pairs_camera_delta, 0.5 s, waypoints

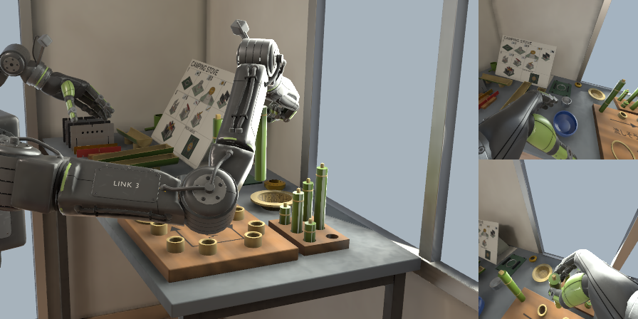R 49 -94 1467, -35 58 73, 85 -13 51, 18, tips 15 29 125, 21 62 126, 4 62 126, -10 40 67, -21 39 59. L -361 -111 1731, 56 81 -20, -57 20 -80, 96, tips 15 12 123, 21 -106 124, 4 -106 125, -13 -107 122, -28 -104 102. Base. Camera 582, 2 -96 -27

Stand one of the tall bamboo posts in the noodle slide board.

R: position x=-47 y=+42 z=+68 rotation rx=-0.4 ry=-8.3 rz=-2.1 grip=-14 thumb thumb_x=+1 thumb_y=+12 thumb_z=-3 index index_x=-1 index_y=-8 index_z=-2 middle middle_x=+0 middle_y=-2 middle_z=-1 ring ring_x=+0 ring_y=+0 ring_z=+0 little little_x=+0 little_y=+0 little_z=+0 | L: position x=+0 y=+1 z=+0 | base forward=+0 left=+0 turn_left=+0.0
